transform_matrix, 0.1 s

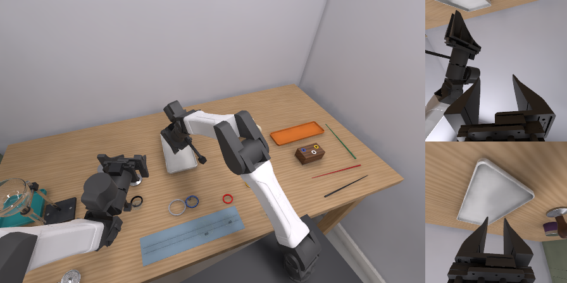R 616 -158 71, 53 20 -83, -32 95 2, 33. L 521 8 214, 90 -44 3, 44 90 3, 68. Camera 26 -35 747, 62 -30 -73, -43 -90 0
right matrix: -0.786 -0.324 0.526 0.616 -0.258 0.946 0.196 -0.158 -0.561 0.018 -0.827 0.071; gripper: 0.033
left matrix: 0.044 0.436 0.899 0.521 0.011 0.899 -0.437 0.008 -0.999 0.029 0.035 0.214; gripper: 0.068

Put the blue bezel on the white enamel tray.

right matrix: -0.743 -0.442 0.503 0.582 -0.359 0.897 0.258 -0.145 -0.565 0.011 -0.825 0.092; gripper: 0.066
left matrix: 0.041 0.423 0.905 0.525 0.014 0.906 -0.424 0.015 -0.999 0.030 0.031 0.213
